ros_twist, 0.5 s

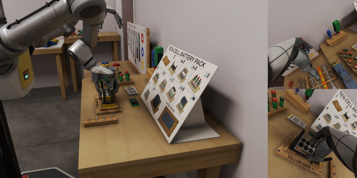R 480 -74 64, 0 -1 -100, 100 -1 0, 45, tips 13 19 134, 25 80 136, 7 81 135, -11 47 60. L 560 369 325, 0 0 -100, -100 0 0, 104, tips 9 10 133, 25 -112 135, 6 -113 135, -11 -113 131. Base. Camera 419 -1038 448, 18 91 -36, 98 -21 -2

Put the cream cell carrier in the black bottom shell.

right_twist: {linear: {x: 0.001, y: 0.002, z: -0.004}, angular: {x: 0.01, y: 0.00, z: 0.01}}
right_gripper: {position: 0.030}
right_thumb: {thumb_x: 0.000, thumb_y: 0.000, thumb_z: 0.000}
right_index: {index_x: 0.000, index_y: 0.000, index_z: 0.000}
right_middle: {middle_x: 0.000, middle_y: 0.000, middle_z: 0.000}
right_ring: {ring_x: 0.000, ring_y: 0.000, ring_z: 0.000}
left_twist: {linear: {x: 0.000, y: 0.000, z: 0.000}, angular: {x: 0.00, y: 0.00, z: 0.00}}
left_gripper: {position: 0.104}
left_thumb: {thumb_x: 0.000, thumb_y: 0.000, thumb_z: 0.000}
left_index: {index_x: 0.000, index_y: 0.000, index_z: 0.000}
left_middle: {middle_x: 0.000, middle_y: 0.000, middle_z: 0.000}
left_ring: {ring_x: 0.000, ring_y: 0.000, ring_z: 0.000}
cmd_vel: {linear: {x: 0.000, y: 0.000}, angular: {z: 0.000}}
